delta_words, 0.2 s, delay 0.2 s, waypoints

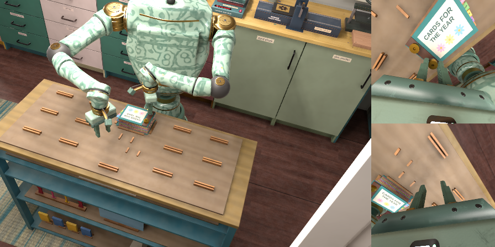R -240 1028 919, -1 100 0, -74 -1 -68, 37. L -64 1067 1110, 0 100 1, -22 -1 98, 23. Base. Camera 1166, 7 72 69, 100 -10 0

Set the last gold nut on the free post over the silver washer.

R right 1 up 1 tipright 1 L right 6 down 10 tipaway 0 close 6 B500500500
